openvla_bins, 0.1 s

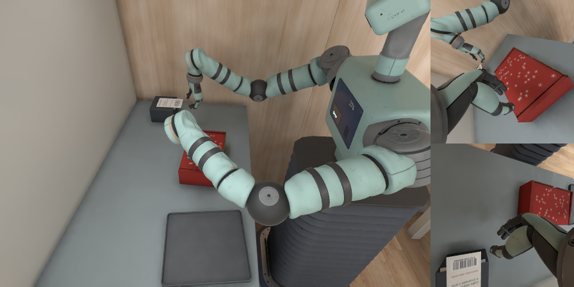R -109 -185 1102, -51 28 81, 43 90 -4, 25, tips 13 20 105, 18 58 105, 4 58 105. L -83 27 844, -10 74 66, -9 65 -75, 29, tips 12 -19 105, 18 -60 105, 4 -61 105. Base. Camera 720, 2 -75 -66

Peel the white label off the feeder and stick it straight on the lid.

127 125 136 136 106 120 81 128 128 128 128 128 128 128 128 128 128 128 128 128 128 128 92 128 128 128 128 128 128 128 128 128 128 128 128
